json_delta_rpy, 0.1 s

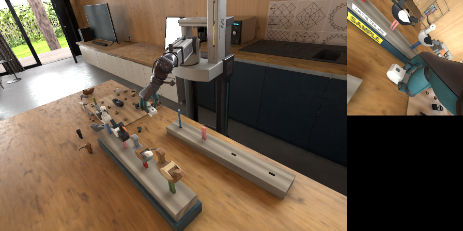R 648 217 1056, -3 -13 -99, 97 -26 1, 26, tips 15 28 122, 24 69 122, 7 68 123, -8 29 64, -16 31 56. Base. Camera 1155 899 1541, -59 -60 -54, -66 74 -11

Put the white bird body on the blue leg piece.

{"arm": {"position": {"x": -7.9, "y": 19.5, "z": 9.5}, "rotation": {"roll": 0.8, "pitch": -0.1, "yaw": 1.5}, "grip": 0.12}}
